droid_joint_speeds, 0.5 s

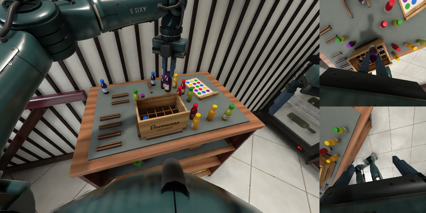R joints 135 77 -113 122 -71 103 -110, 336 -336 231, 0 0 -100, -43 -90 0, 110. L joints 108 6 -97 61 -72 94 -145, 535 10 228, 0 0 -100, -33 -94 0, 18. Torso joints 386. Base. Head 5 45. Camera 110 7 467, 70 6 -71, 9 -100 0

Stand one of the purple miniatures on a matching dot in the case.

[0.00, 0.00, 0.00, 0.00, 0.00, 0.00, 0.00, 0.00, 0.00, -0.09, 0.03, 0.09, 0.00, -0.02, -0.01, 1.00, 0.000, 0.000, 0.000, 0.000, 0.00, 0.00]
